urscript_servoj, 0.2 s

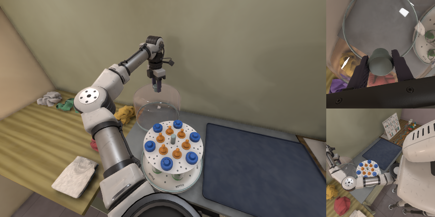R joints -38 103 80 71 -100 -104 24, 842 19 262, 0 0 -100, -85 -52 0, 40. Torso joints 687. Base. Camera 254 -2 626, 75 -2 -66, -3 -100 0
servoj([-0.6689, 1.8002, 1.3952, 1.2359, -1.7382, -1.8078, 0.4127])
rq_move(161)
set_torso([0.687])
set_base([0.000, 0.000, 0.0000])

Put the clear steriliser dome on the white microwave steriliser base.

servoj([-0.6357, 1.8786, 1.3702, 1.1431, -1.7804, -1.8716, 0.4488])
rq_move(185)
set_base([0.000, 0.000, -0.0001])
